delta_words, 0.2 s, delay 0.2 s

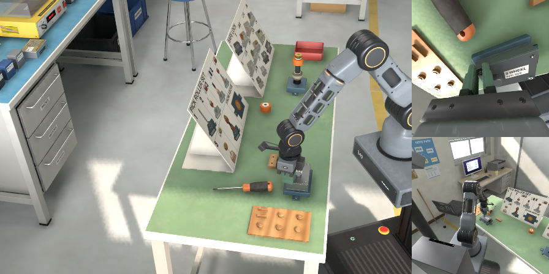R 208 1257 1370, 1 100 1, 41 -1 91, 12. Base. Camera 2142, -3 61 79, 100 5 0

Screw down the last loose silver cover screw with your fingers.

R left 2 up 1 near 2 ccw 52 B500500500
